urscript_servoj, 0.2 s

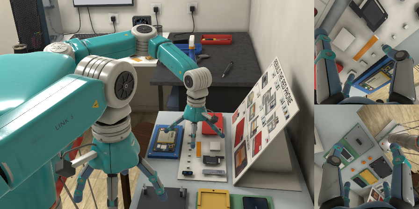R joints 102 95 -70 127 121 -98 -33, 316 -329 285, 0 0 -100, 0 100 0, 126, tips 0 -73 123, 72 0 123, 0 72 123, -72 0 123. L joints 83 54 -85 94 -86 78 -42, 481 228 51, -5 1 -100, -14 -99 0, 94, tips 0 54 123, 96 0 109, 0 -53 123, -96 0 108. Torso joints 413. Base. Camera 410 -782 687, -4 89 -45, 100 2 -5
servoj([1.7862, 1.6605, -1.2266, 2.2218, 2.1118, -1.7059, -0.5768]) # right
rq_move(0) # right
set_thumb([0.000, -0.073, 0.123]) # right
set_index([0.072, 0.000, 0.123]) # right
set_middle([0.000, 0.072, 0.123]) # right
set_ring([-0.072, 0.000, 0.123]) # right
servoj([1.4409, 0.9438, -1.4790, 1.6484, -1.5000, 1.3551, -0.7287]) # left
rq_move(65) # left
set_thumb([0.000, 0.054, 0.123]) # left
set_index([0.096, 0.000, 0.109]) # left
set_middle([0.000, -0.053, 0.123]) # left
set_ring([-0.096, 0.000, 0.108]) # left
set_torso([0.413])
set_base([0.000, 0.000, 0.0000])

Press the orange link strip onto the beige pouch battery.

servoj([1.4363, 0.9080, -1.4815, 1.5981, -1.5042, 1.3514, -0.7441]) # left
rq_move(57) # left
set_thumb([0.000, 0.056, 0.123]) # left
set_index([0.096, 0.000, 0.108]) # left
set_middle([0.000, -0.056, 0.123]) # left
set_ring([-0.097, 0.000, 0.108]) # left
